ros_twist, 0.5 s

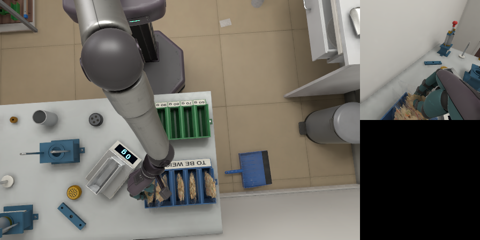R 685 68 174, 47 15 -87, 32 -95 0, 2, tips 15 36 124, 21 53 125, 4 54 125, -13 49 122, -28 50 109. Base. Camera 522 196 1037, -10 1 -99, 6 100 0

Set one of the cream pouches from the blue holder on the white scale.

twist: {linear: {x: 0.001, y: 0.004, z: 0.124}, angular: {x: 0.00, y: 0.00, z: 0.00}}
gripper: {position: 0.000}
thumb: {thumb_x: 0.000, thumb_y: 0.000, thumb_z: 0.000}
index: {index_x: 0.001, index_y: -0.001, index_z: 0.002}
middle: {middle_x: 0.000, middle_y: -0.002, middle_z: 0.001}
ring: {ring_x: -0.001, ring_y: -0.003, ring_z: 0.000}
little: {little_x: 0.000, little_y: -0.002, little_z: 0.000}
cmd_vel: {linear: {x: 0.000, y: 0.000}, angular: {z: 0.000}}
